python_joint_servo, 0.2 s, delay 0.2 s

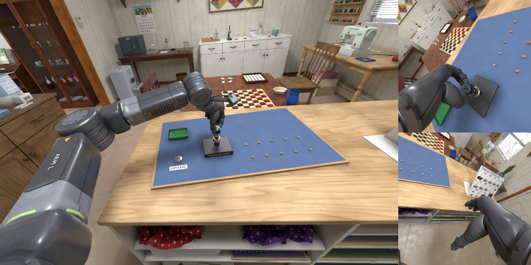R joints 9 130 28 120 111 -62 47, 428 -264 300, 0 0 -100, 100 0 0, 96, tips 15 -12 123, 21 106 124, 4 106 125, -13 107 122, -28 104 102. L joints 103 52 -84 93 66 -73 47, 621 286 129, -1 1 -100, -100 -6 1, 29, tips 15 -25 125, 24 -69 125, 6 -70 125, -10 -42 57, -22 -41 52. Torso joints 191. Base. Head 31 29. Camera 160 53 492, 66 46 -60, 52 -85 -8
right.servo_j([0.151, 2.261, 0.490, 2.092, 1.941, -1.080, 0.815])
right.gripper.move(0.096)
right.move_thumb(0.015, -0.012, 0.123)
right.move_index(0.021, 0.106, 0.124)
right.move_middle(0.004, 0.106, 0.125)
right.move_ring(-0.013, 0.107, 0.122)
right.move_little(-0.028, 0.104, 0.102)
left.servo_j([1.792, 0.912, -1.469, 1.625, 1.158, -1.277, 0.814])
left.gripper.move(0.029)
left.move_thumb(0.015, -0.025, 0.125)
left.move_index(0.024, -0.069, 0.125)
left.move_middle(0.006, -0.070, 0.125)
left.move_ring(-0.010, -0.042, 0.057)
left.move_little(-0.022, -0.041, 0.052)
torso.move(0.191)
base.move(0.000, 0.000, 0.000)
head.move(0.550, 0.500)

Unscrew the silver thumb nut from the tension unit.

right.servo_j([0.153, 2.261, 0.491, 2.090, 1.942, -1.083, 0.813])
left.servo_j([1.707, 0.918, -1.332, 1.362, 1.712, -1.168, -0.337])
left.gripper.move(0.023)
left.move_thumb(0.015, -0.030, 0.125)
left.move_index(0.024, -0.064, 0.125)
left.move_middle(0.006, -0.065, 0.125)
left.move_ring(-0.010, -0.040, 0.066)
left.move_little(-0.021, -0.039, 0.059)
base.move(0.000, 0.000, 0.001)
